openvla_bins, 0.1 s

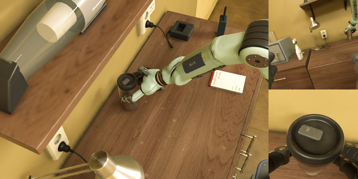R -20 0 1284, -67 23 71, 36 -74 58, 71, tips 0 -48 176, 15 46 178, -15 46 178. L 617 454 612, -93 -19 32, 37 -57 74, 152, tips 0 92 177, 15 -91 178, -15 -91 178. Camera 1983, -6 -63 -77

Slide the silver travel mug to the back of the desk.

128 128 129 128 128 128 95 128 120 130 128 135 129 128 135 129 128 128 128 128 128 128 255 128 128 128 128 128 128 128 128 128
